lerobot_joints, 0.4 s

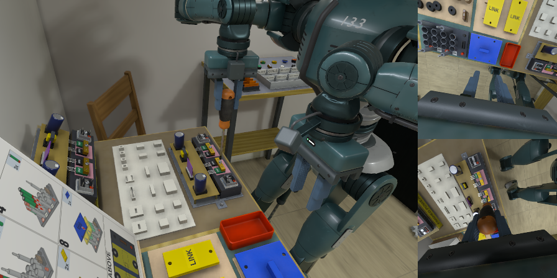R joints 91 21 -80 115 -85 98 12, 344 -21 233, 0 1 -100, -99 12 0, 32. L joints 95 73 -87 132 -83 95 -121, 329 275 216, 0 0 -100, 0 -100 0, 34. Torso joints 428. Base. Camera 609 520 534, -32 -76 -56, -94 35 6
{"right_j1.pos": 91.3, "right_j2.pos": 20.7, "right_j3.pos": -80.2, "right_j4.pos": 114.8, "right_j5.pos": -84.8, "right_j6.pos": 98.2, "right_j7.pos": 11.7, "right_grip.pos": 29, "left_j1.pos": 95.4, "left_j2.pos": 73.2, "left_j3.pos": -86.7, "left_j4.pos": 131.8, "left_j5.pos": -83.1, "left_j6.pos": 95.4, "left_j7.pos": -120.8, "left_grip.pos": 31, "t1.pos": 427.7, "forward.pos": 0.0, "left.pos": 0.0, "turn_left.pos": 0.0}

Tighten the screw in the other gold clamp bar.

{"right_j1.pos": 89.7, "right_j2.pos": 20.4, "right_j3.pos": -78.5, "right_j4.pos": 114.4, "right_j5.pos": -85.3, "right_j6.pos": 99.7, "right_j7.pos": -37.0, "right_grip.pos": 18, "left_j1.pos": 95.4, "left_j2.pos": 73.2, "left_j3.pos": -86.7, "left_j4.pos": 131.8, "left_j5.pos": -83.1, "left_j6.pos": 95.4, "left_j7.pos": -120.8, "left_grip.pos": 31, "t1.pos": 427.6, "forward.pos": -0.2, "left.pos": -0.1, "turn_left.pos": 0.0}
